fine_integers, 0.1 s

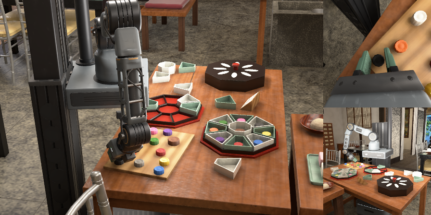R 75 -281 44, -35 62 -71, 87 49 0, 36. Base. Camera 192 -1629 834, 2 91 -42, 100 -3 -2
7457,-28131,4406,-12160,-20848,-5017,3574,0,0,0

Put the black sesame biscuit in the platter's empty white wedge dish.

7457,-28140,4430,-12168,-20873,-4998,3424,0,0,-2
